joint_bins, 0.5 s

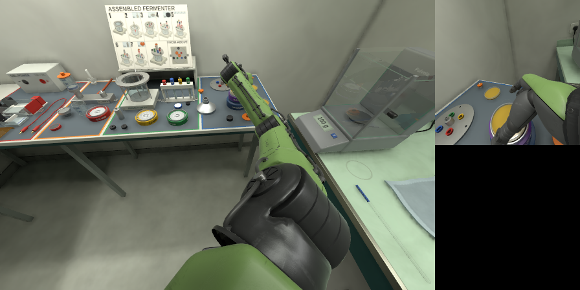R joints 33 57 72 -85 116, 509 -720 126, 56 -40 -72, -57 -82 1, 72, tips 15 -12 123, 15 106 124, 6 44 74, -10 40 66. Torso joints 625. Base. Camera 101 -60 517, 43 -50 -75, -76 -65 0

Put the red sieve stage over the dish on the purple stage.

129 128 128 127 127 246 127 116 122 131 140 122 126 148 152 127 136 148 128 128 128 128
